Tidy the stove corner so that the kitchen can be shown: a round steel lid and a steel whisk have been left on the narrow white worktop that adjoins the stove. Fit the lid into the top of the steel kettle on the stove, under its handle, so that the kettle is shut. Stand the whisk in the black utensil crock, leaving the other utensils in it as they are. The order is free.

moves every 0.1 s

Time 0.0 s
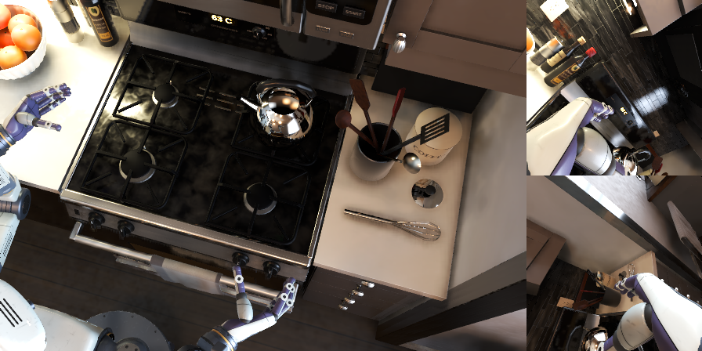C568 R502764300514506599594530485096t515488623i521606624m504606625r487607622l472604602e490822215 L377775406600492505505492400096t515512623i521394624m504394625r487393622l472396602e315859374

hold
R500498500 L500498500
R500493500e500493500 L500493500e500493500
R500486500e500487500 L500487500e500487500
R500480500e500480500 L500480500e500480500
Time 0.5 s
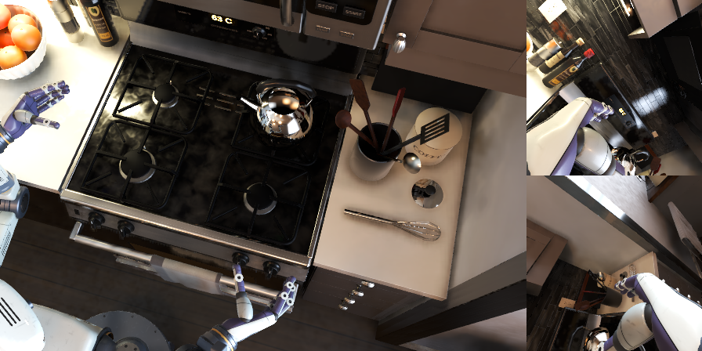C568 R502760300514506599594530485096t515488623i521606624m504606625r487607622l472604602e490819215 L377771406600492505505492400096t515512623i521394624m504394625r487393622l472396602e315856374

R500475500e499475499 L500475500e501475501
R500472500e498472499 L500472500e501472501
R500475500e499475499 L500475500e500475501
R500479500e500479500 L500479500e500479500
R500480500e501481500 L500480500e500480500
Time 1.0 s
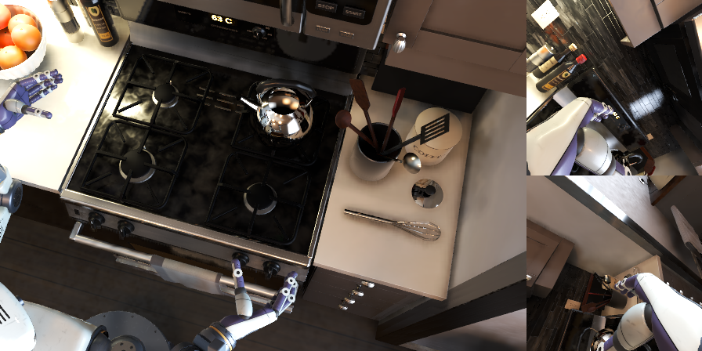C568 R502748300514506599594530485096t515488623i521606624m504606625r487607622l472604602e489807214 L377759406600492506505491400096t515512623i521394624m504394625r487393622l472396602e315844374

R500479500e500479501 L500479500e500479500
R500479500e500479500 L500479500e500479500
R500479500e500479500 L500479500e500479500
R500480500e501480500 L500479500e500480500
R500479500e501479500 L500478500e500478500
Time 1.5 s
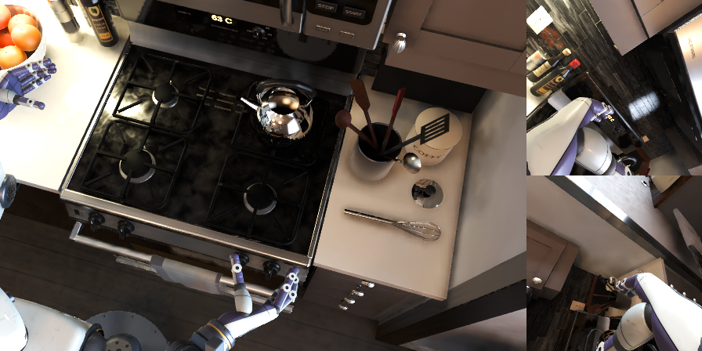C568 R502737300514506599594530485096t515488623i521606624m504606625r487607622l472604602e489796214 L377748406600492506505492400096t515512623i521394624m504394625r487393622l472396602e315833374

R500478500e500478500 L500478500e500478500
R500477500e500477500 L500478500e500478500
R499479500e501479500 L499479500e500480500
R500482500e502482501 L500482500e499482499
R500489500e503489502 L500489500e499488498
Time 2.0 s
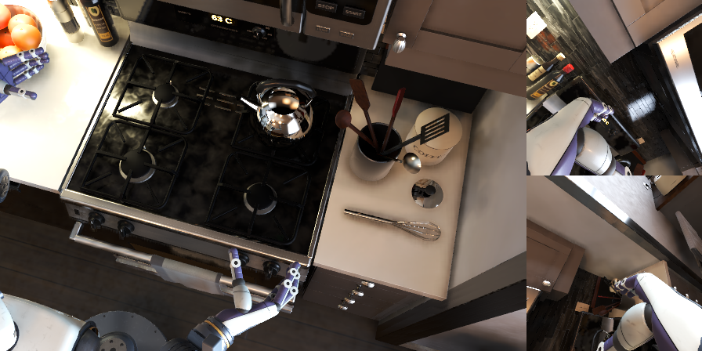C568 R502727300514506599594530485096t515488623i521606624m504606625r487607622l472604602e489786214 L377738406600492505505492400096t515512623i521394624m504394625r487393622l472396602e315823374

L500496500
hold
hold
L500499500
R500499500
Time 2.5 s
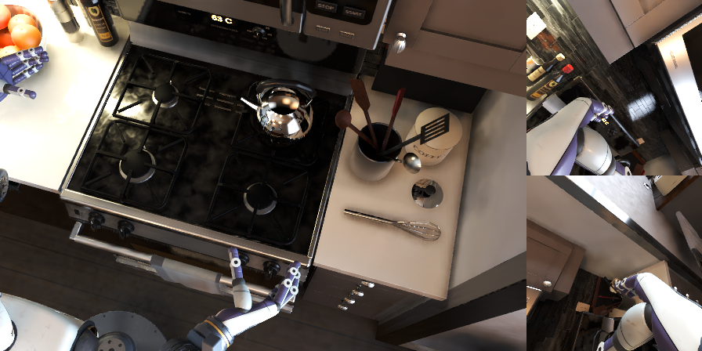C568 R502726300514506599594530485096t515488623i521606624m504606625r487607622l472604602e490785215 L377738406600492506505492400096t515512623i521394624m504394625r487393622l472396602e315822374

hold
B500495500
B500485500
B500470500
B500456500
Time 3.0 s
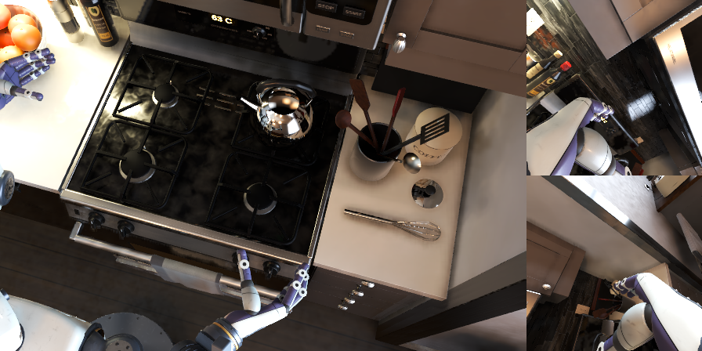C568 R508726299514506599594530485096t515488623i521606624m504606625r487607622l472604602e495784213 L383738404599492506505491400096t515512623i521394624m504394625r487393622l472396602e320822372

B500445499
B500439499
B500436499
B500437500
B500441500
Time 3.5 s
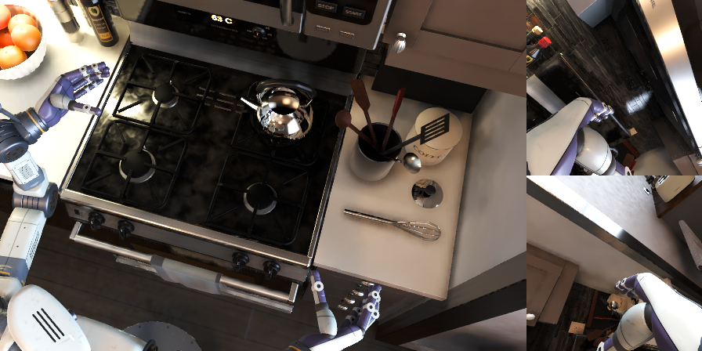C568 R540726289514506599594530485096t515488623i521606624m504606625r487607622l472604602e525784205 L416738395600492505505492400096t515512623i521394624m504394625r487393622l472396602e351822364

B500449500
B500459499
B500472499
B500487500
hold
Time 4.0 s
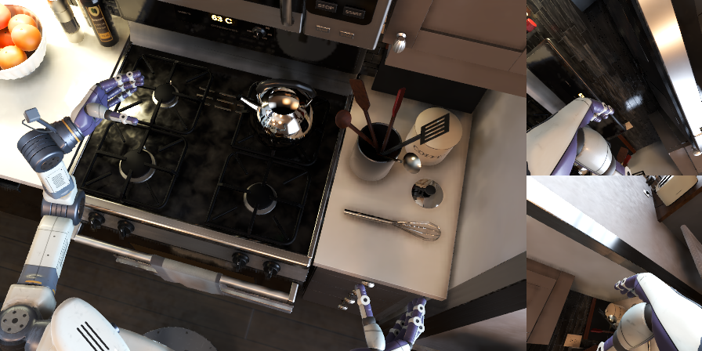C568 R556727284514506599594530485096t515488623i521606624m504606625r487607622l472604602e543784199 L432737391600492505505492400096t515512623i521394624m504394625r487393622l472396602e369822359

hold
hold
hold
hold
hold
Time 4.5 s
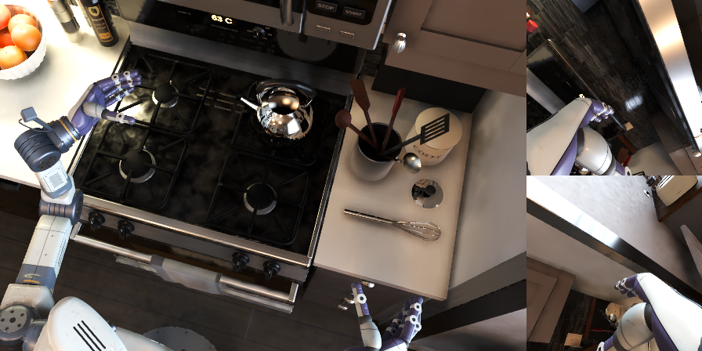C568 R555726285514506599594530485096t515488623i521606624m504606625r487607622l472604602e543784200 L431738391600492505505492400096t515512623i521394624m504394625r487393622l472396602e368822359

hold
hold
hold
hold
hold
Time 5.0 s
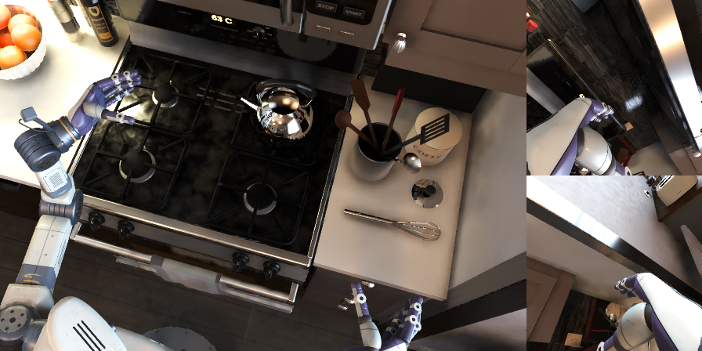C568 R555726285514506599594530485096t515488623i521606624m504606625r487607622l472604602e543784199 L430738391600492505505492400096t515512623i521394624m504394625r487393622l472396602e369822359

Ri501500500r500495501
Rm501500500r500472499l501485506
Ri502500500m502500500r501441477l505454502
Rr502443452l507438477
Rr504470449l505456453
